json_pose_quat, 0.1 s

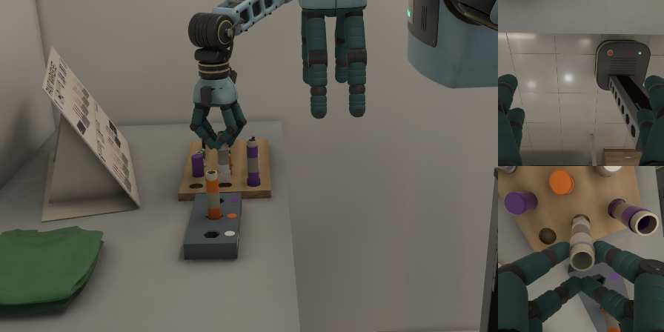R 460 -210 121, 0 -1 -100, -94 35 0, 16, tips 18 -16 130, 19 17 131, -19 6 127, -19 -6 127. L 293 361 377, 0 0 -100, 0 -100 0, 112, tips 19 66 131, 19 -66 131, -19 -66 131, -19 66 131. Base. Camera 362 1048 560, 3 -93 -37, -100 -2 -4
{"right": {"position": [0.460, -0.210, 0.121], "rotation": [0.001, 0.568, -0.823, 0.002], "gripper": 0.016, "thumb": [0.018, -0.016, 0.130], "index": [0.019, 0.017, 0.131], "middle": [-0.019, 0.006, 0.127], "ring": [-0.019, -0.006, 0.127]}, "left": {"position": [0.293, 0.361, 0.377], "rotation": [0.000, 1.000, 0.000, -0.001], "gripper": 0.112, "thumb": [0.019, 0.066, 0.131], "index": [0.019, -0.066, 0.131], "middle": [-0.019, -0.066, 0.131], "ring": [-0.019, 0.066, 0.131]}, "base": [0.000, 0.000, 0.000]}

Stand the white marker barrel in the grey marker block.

{"right": {"position": [0.461, -0.195, 0.175], "rotation": [0.003, 0.569, -0.823, 0.002], "gripper": 0.002, "thumb": [0.018, -0.001, 0.125], "index": [0.019, -0.005, 0.122], "middle": [-0.019, -0.004, 0.122], "ring": [-0.019, 0.004, 0.122]}, "left": {"position": [0.292, 0.361, 0.377], "rotation": [0.001, 1.000, 0.000, -0.001]}, "base": [0.000, 0.000, -0.001]}
